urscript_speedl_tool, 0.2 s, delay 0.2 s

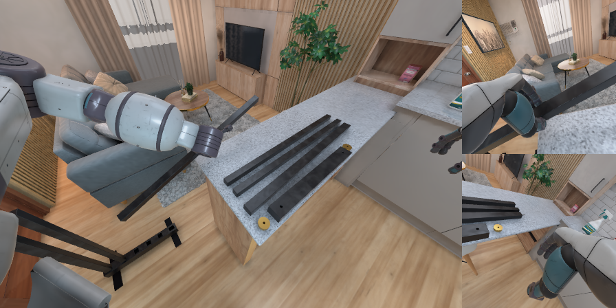R 744 391 357, 1 100 0, 34 0 94, 75, tips 22 10 153, 30 105 155, 6 106 155. L -145 487 510, -1 94 34, 76 22 -61, 24, tips 21 -36 153, 31 -79 154, 6 -80 154. Base. Head 20 46. Camera 1392, 0 72 69, 100 0 0

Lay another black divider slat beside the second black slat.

speedl(in_tool([0.000, 0.000, 0.000, 0.00, 0.00, 0.00]), a=5) # right
rq_move(95) # right
set_thumb([0.000, 0.000, 0.000]) # right
set_index([0.000, 0.000, 0.000]) # right
set_middle([0.000, 0.000, 0.000]) # right
speedl(in_tool([0.259, 0.114, -0.004, -0.15, -0.20, 0.24]), a=5) # left
rq_move(236) # left
set_thumb([0.000, 0.000, 0.000]) # left
set_index([0.000, 0.000, 0.000]) # left
set_middle([0.000, 0.000, 0.000]) # left
set_base([0.000, 0.000, 0.00])
set_head([0.00, 0.00])
